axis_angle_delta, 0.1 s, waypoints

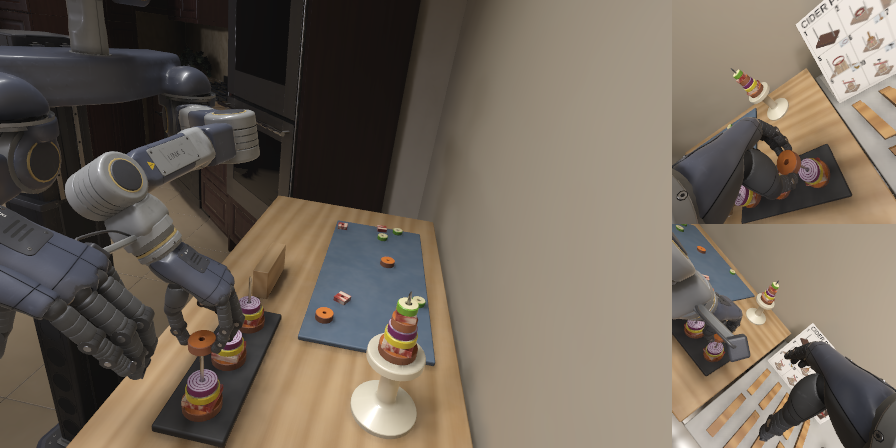R 442 -433 273, -1 1 -100, 88 48 0, 96, tips 15 -12 123, 21 106 124, 4 106 125, -13 107 122, -28 104 102. L 446 -253 143, 0 0 -100, -95 -32 0, 30, tips 14 -23 125, 24 -67 126, 6 -68 126, -10 -43 56, -22 -42 51. Base. Camera 717 -625 542, -24 88 -42, 94 32 12

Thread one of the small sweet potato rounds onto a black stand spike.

right position: 0.0 0.0 0.0
left position: 0.0 0.0 -2.5; rotation: -0.87 -0.22 -0.43 0.4; gripper: 1.5; thumb: 0.2 -1.1 -0.2; index: -0.1 0.5 -0.1; middle: 0.0 0.4 -0.1; ring: 0.0 0.0 0.0; little: 0.0 0.0 0.0
base: 0.0 0.0 0.0
